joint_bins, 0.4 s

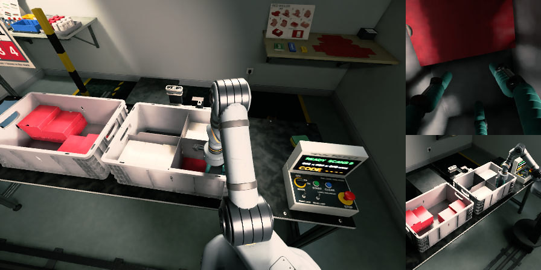R joints -44 26 47 120 0 14 70, 477 212 72, 1 1 -100, 86 52 1, 74. Torso joints 739. Base. Head 10 49. Camera 18 182 870, 65 12 -75, 17 -98 0

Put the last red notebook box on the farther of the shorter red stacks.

125 127 152 117 132 114 135 148 128 128 128 128 128 128
